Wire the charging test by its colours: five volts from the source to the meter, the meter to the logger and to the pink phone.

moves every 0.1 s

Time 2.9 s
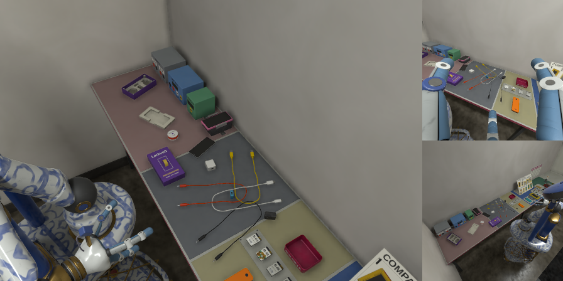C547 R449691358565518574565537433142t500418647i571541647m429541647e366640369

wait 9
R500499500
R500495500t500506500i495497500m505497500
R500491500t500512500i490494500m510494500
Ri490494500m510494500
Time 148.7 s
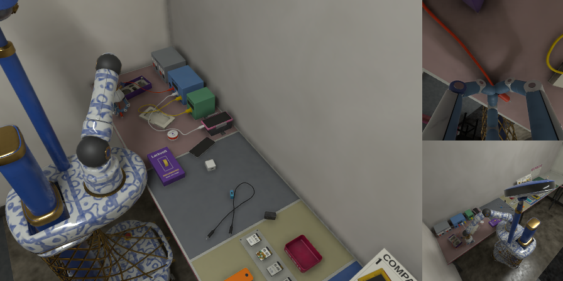C547 R381787576503600493570493429000t500498630i508507631m492504630e404677520

R499482501t500512491i484488486m516491487
R500488500
R500494500i483488485m516491486
R500498500t500513490
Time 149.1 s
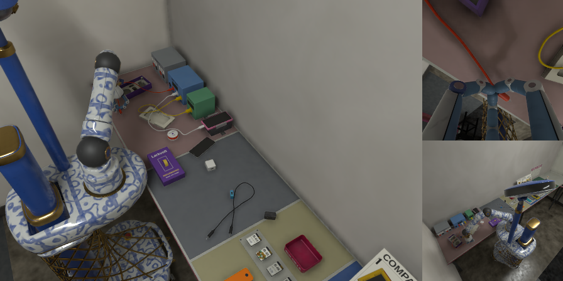C547 R381782577503600493570493429000t500497631i509507632m492504631e405674518

hold
hold
hold
R501487503501497500500e506495497
R502475507503493501500
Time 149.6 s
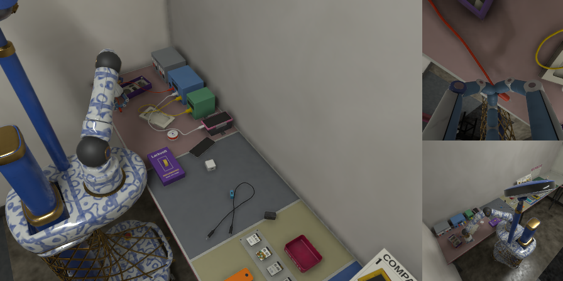C547 R381778578503600495573494431000t500497631i509507632m492504631e405673518

R502474507508486502500
R501479505512479501500
R502482504512475500500t500514489i482487483m517490484
R502483505511474499500t500516487i479486480m519489482
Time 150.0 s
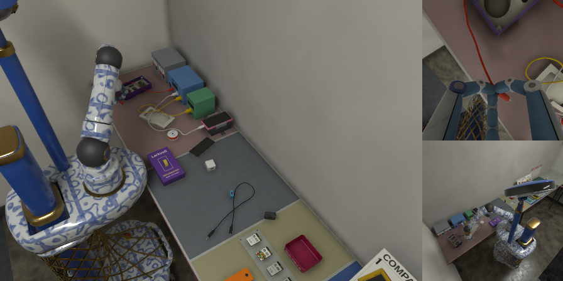C547 R382769581501599512591504458000t500497631i509507632m492504631e409664512

R503485505510475498500t500517485i478485477m521488479
R503485504508474497500t500518484i477484475m522487477
R503485505507473496500
R504486505506473494500e512495493
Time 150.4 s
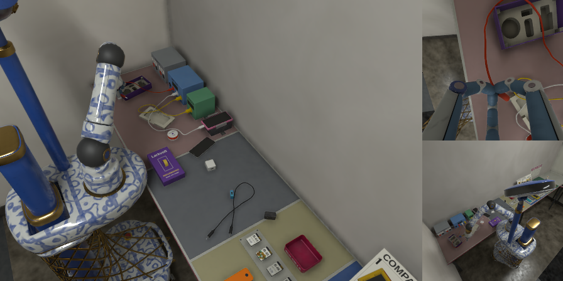C547 R383762583498597524600502498000t500498631i508507631m492504631e413658507

R504487506504474493500
R505487506503474493500
R505487506503473493500
R507486506503473492500
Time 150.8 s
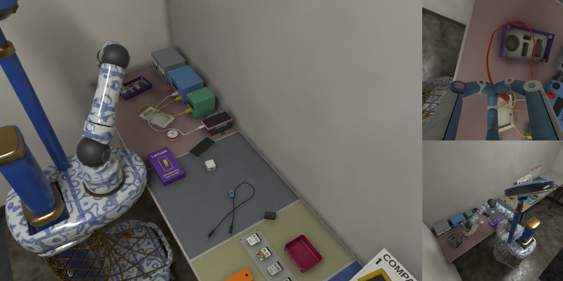C547 R385757586498596528594492532000t500498631i508507631m492504631e418657505

R508486508503474491500
R508486509503476492500
R509487509503479493500
R509489507502483494500
